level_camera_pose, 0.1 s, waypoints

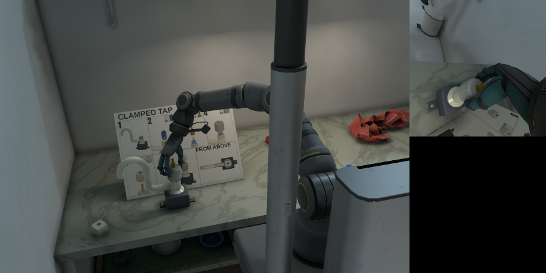R -134 611 961, 0 100 1, -66 0 -75, 44, tips 13 9 105, 21 66 106, 5 67 105. Base. Camera 742, -3 46 89, 100 6 0
R467653490500600501434500425044t500500500i500500500m500500500 B500500500

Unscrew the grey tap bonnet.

R467653490501600500400501496053t500497500i499506500m500505500
